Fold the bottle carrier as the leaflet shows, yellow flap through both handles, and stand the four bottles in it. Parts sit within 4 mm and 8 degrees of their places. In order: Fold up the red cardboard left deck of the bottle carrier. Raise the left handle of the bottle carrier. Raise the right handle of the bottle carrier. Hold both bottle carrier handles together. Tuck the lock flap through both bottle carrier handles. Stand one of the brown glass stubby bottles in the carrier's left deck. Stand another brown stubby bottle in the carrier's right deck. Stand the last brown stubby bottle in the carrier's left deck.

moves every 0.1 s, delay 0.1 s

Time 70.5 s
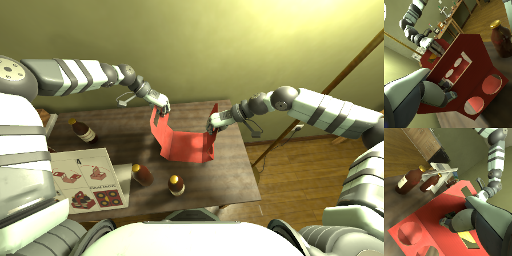C558 R518631325475597502403475495000t513535604i517543605m506542604r490540602e605572285 L474628344509600496402509518000t513468603i517459605m504460603r489461601e420546297 E500557

R483508500500500507500 L509514499499499487500
R484511500501500506500 L507515499499499487500
R485513500501501506500 L507513499500500488500
R487514500500501505500 L508511498500500490500
R489515499500500504500 L509509498500500493500
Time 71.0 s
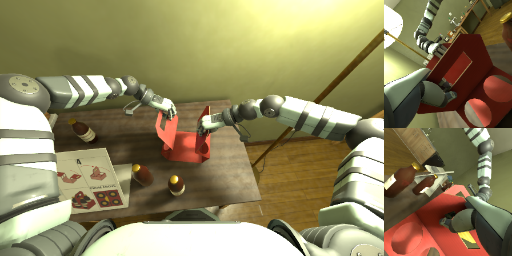C558 R510636326464593503407465495000t513535604i517544605m506542605r490540602e603579288 L480634344529596495406529518000t513468603i518459605m504460603r489461601e416558299 E500557

R489515499500500504500 L510508498500500496500
R491515499500500503500 L510506498500500497500
R493511499500500502500 L507504499500499498500
R496507499500500502500e495510502 L504502499500499498500
R498503499e497506501 L502501499
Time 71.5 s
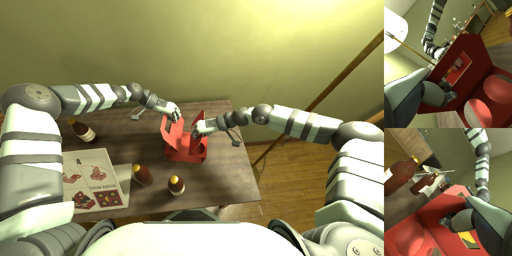C558 R505642326460592503409460495000t513535604i517544605m506542605r491540602e599584289 L484637343535594494408535517000t513468603i518459605m504460603r489461601e417563300 E500557

Re498503501
hold
hold
Lt503470484i498516492r501504498
Lt501484494i500504497m499500499r501503499
Lt498510504i502476503m498478504r499490503
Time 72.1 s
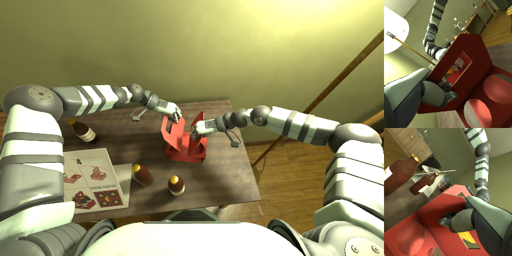C558 R504643326459591503409459495000t513535604i517544605m506542605r491540602e599585289 L485638343536593494408536517000t513468603i518458605m504459603r489460602e417563300 E500557

Lt500546498i501448496m498450499r497464503
Lt500558489i501438486m500441491r497443493
Lt501544486i498458484m501454485r500444484
Lt498526485m501477488r502467486
Lt500512491i499492493m500491493r504487492
